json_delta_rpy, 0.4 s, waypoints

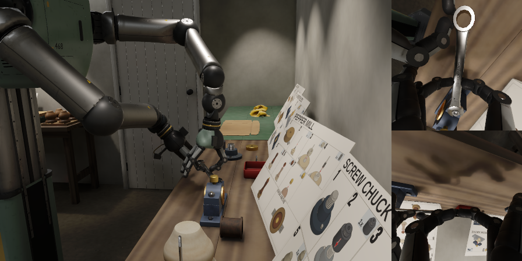R 446 217 77, 64 13 -76, -33 94 -11, 4, tips 0 -12 129, 23 102 129, 0 9 130, -23 102 130. L 500 135 76, -12 -3 -99, 90 42 -13, 11, tips 0 17 129, 23 -77 145, 0 -12 132, -23 -78 145. Base. Camera 676 -868 435, -20 96 -21, 98 19 -4

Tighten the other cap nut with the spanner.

{"right": {"position": {"x": 11.3, "y": 4.4, "z": 0.0}, "rotation": {"roll": 0.2, "pitch": -0.1, "yaw": -2.0}, "grip": 0.10, "thumb": {"thumb_x": 0.0, "thumb_y": -0.6, "thumb_z": 0.2}, "index": {"index_x": 0.0, "index_y": 0.3, "index_z": -0.1}, "middle": {"middle_x": 0.0, "middle_y": 8.3, "middle_z": 5.2}, "ring": {"ring_x": 0.0, "ring_y": 2.0, "ring_z": -2.1}}, "left": {"position": {"x": 3.2, "y": 2.2, "z": 0.1}, "rotation": {"roll": 0.0, "pitch": 0.1, "yaw": -1.5}, "grip": 0.00, "thumb": {"thumb_x": 0.0, "thumb_y": -6.8, "thumb_z": -3.7}, "index": {"index_x": 0.0, "index_y": -0.4, "index_z": -0.2}, "middle": {"middle_x": 0.0, "middle_y": 14.1, "middle_z": -9.3}, "ring": {"ring_x": 0.0, "ring_y": -0.4, "ring_z": -0.2}}, "base": {"forward": 0.1, "left": 0.2, "turn_left": 0.0}}
